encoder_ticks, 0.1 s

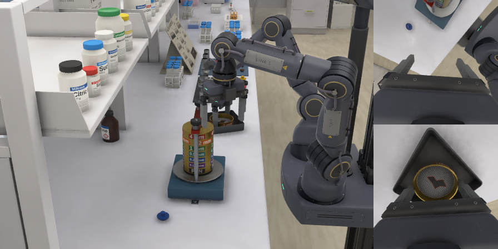R joints 0 26 -31 101 -6 46 1, 419 -395 31, 0 0 -100, -42 -91 0, 106. L joints 28 6 42 77 -24 102 -51, 396 279 338, 0 0 -100, -88 -48 0, 110. Torso joints 534. Base. Camera 366 1584 937, 10 -90 -43, -99 -10 -1
2051,2346,1698,3202,1975,2575,2064,106,2364,2120,2529,2925,1772,3210,1467,110,534,0,0,2048

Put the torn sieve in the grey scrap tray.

2055,2349,1702,3204,1974,2570,2064,92,2364,2120,2529,2925,1771,3209,1467,110,534,0,0,2048
